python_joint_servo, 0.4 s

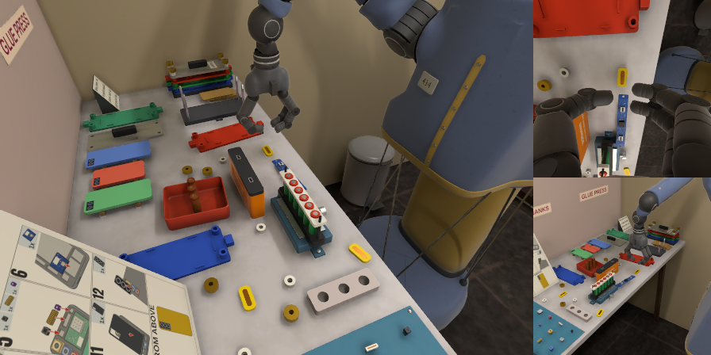R joints 137 32 -124 128 -62 27 1, 586 -138 79, 0 0 -100, -100 1 0, 26, tips 0 -25 158, 15 24 160, -15 24 160. Torso joints 490. Camera 842 523 530, -26 -70 -66, -93 37 -2
arm.servo_j([2.397, 0.567, -2.163, 2.237, -1.077, 0.470, 0.019])
arm.gripper.move(0.026)
arm.move_thumb(0.000, -0.025, 0.158)
arm.move_index(0.015, 0.024, 0.160)
arm.move_middle(-0.015, 0.024, 0.160)
torso.move(0.490)

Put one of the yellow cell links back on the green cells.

arm.servo_j([2.329, 0.570, -2.201, 2.259, -1.048, 0.375, 0.023])
arm.move_thumb(0.000, -0.025, 0.159)
arm.move_index(0.015, 0.023, 0.160)
arm.move_middle(-0.015, 0.024, 0.161)
